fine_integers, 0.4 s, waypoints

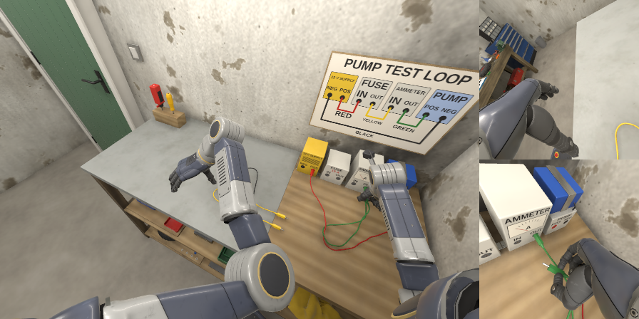R 461 -491 76, 18 19 -97, 1 -98 -19, 0, tips 18 36 105, 19 57 108, 6 45 62, -10 42 56, -22 42 51. L 499 113 196, 0 -1 -100, -3 -100 1, 96, tips 15 12 123, 21 -106 124, 4 -106 125, -13 -107 122, -28 -104 102. Base. Camera 114 -8 687, 70 -4 -72, -6 -100 0
46111,-49068,7628,-29420,131,-2619,0,1802,3605,10547,1880,5711,10753,626,4481,6243,-1040,4206,5620,-2190,4168,5108,49888,11302,19581,31359,-457,76,9600,1502,1203,12307,2112,-10570,12422,395,-10624,12529,-1256,-10690,12155,-2814,-10440,10220,0,0,0

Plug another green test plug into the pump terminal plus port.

43150,-55117,5107,-27600,6681,-3109,0,2006,5680,9114,2270,3717,9286,627,4483,6234,-1067,4211,5620,-2130,4107,5114,49886,11310,19578,31350,-457,94,9600,1501,1203,12307,2112,-10570,12422,395,-10624,12529,-1256,-10690,12155,-2814,-10440,10220,9,1,0
